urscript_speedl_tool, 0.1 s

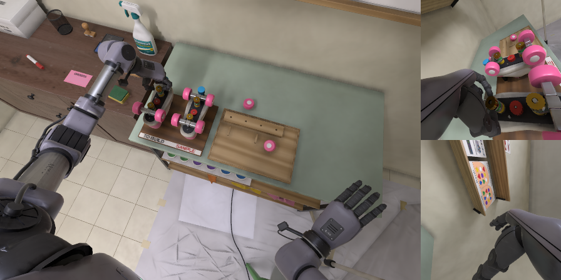R 368 570 44, 82 44 37, 18 -80 57, 96, tips 15 -12 123, 26 105 124, 5 106 125, -16 106 122, -40 102 103. L -207 710 498, -2 100 -1, -98 -2 -19, 17, tips 15 -22 108, 23 -65 110, 5 -45 64, -12 -43 56, -28 -39 52. Base. Head 33 69. Camera 869, 0 93 36, 100 0 0

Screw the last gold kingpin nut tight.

speedl(in_tool([0.000, 0.000, 0.000, 0.00, 0.00, 0.00]), a=5) # right
rq_move(0) # right
set_thumb([0.000, 0.000, 0.000]) # right
set_index([0.000, 0.000, 0.000]) # right
set_middle([0.000, 0.000, 0.000]) # right
set_ring([0.000, 0.000, 0.000]) # right
set_little([0.000, 0.000, 0.000]) # right
speedl(in_tool([-0.008, 0.007, 0.001, 0.00, 0.04, -1.80]), a=5) # left
rq_move(203) # left
set_thumb([-0.008, -0.017, -0.001]) # left
set_index([0.000, 0.000, 0.000]) # left
set_middle([0.000, 0.000, 0.000]) # left
set_ring([0.000, 0.013, 0.015]) # left
set_little([0.001, 0.003, 0.016]) # left
set_base([0.000, 0.000, 0.00])
set_head([0.00, 0.00])
